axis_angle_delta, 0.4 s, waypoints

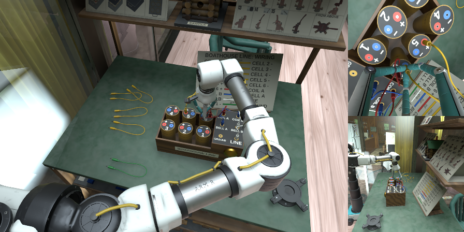R 601 -370 182, 21 2 -98, 97 10 22, 5, tips 0 -6 197, 9 5 199, -9 5 199. Base. Camera -65 -389 992, 60 14 -78, 19 -98 -3

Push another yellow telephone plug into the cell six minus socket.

position: -0.1 -0.2 -1.9; rotation: -0.35 0.93 -0.07 0.5; gripper: 2.9; thumb: 0.0 1.9 -0.7; index: -3.0 -1.8 -1.5; middle: 3.0 -1.7 -1.5
base: 0.0 0.0 0.0
